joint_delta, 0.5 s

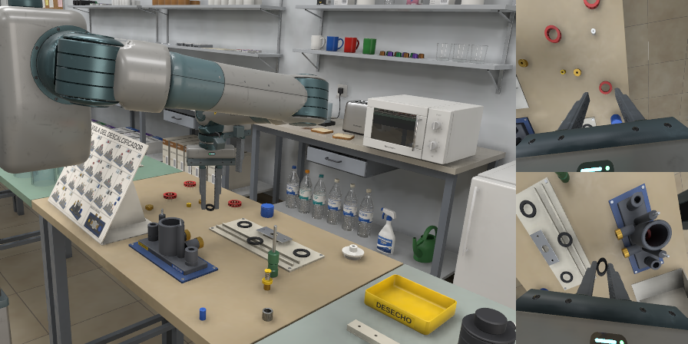R joints 83 18 -103 110 -103 78 35, 500 -14 115, 0 0 -100, -85 52 0, 25. L joints 87 23 -106 65 -86 74 -49, 743 192 125, -1 0 -100, 100 0 -1, 62. Torso joints 857. Base. Camera -276 -1027 590, 66 70 -28, 74 -67 5

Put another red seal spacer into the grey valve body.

R535508491692499525446494 L442458487437482448489500 B500500500
